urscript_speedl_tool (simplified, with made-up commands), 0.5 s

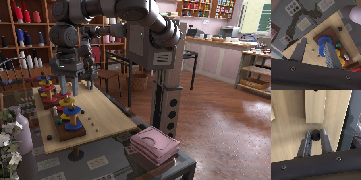R -329 515 1354, 0 100 0, 70 0 72, 20. L -244 275 669, 0 100 0, -94 0 34, 42. Base. Camera 548, 1 36 93, 100 -4 0

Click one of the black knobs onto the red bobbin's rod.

right: speedl(in_tool([-0.079, -0.105, -0.132, 0.00, 0.01, -0.44]), a=5)
right: rq_move(255)
left: speedl(in_tool([-0.002, 0.133, 0.170, 0.00, 0.00, -0.02]), a=5)
left: rq_move(159)
set_base([0.000, 0.000, 0.000])
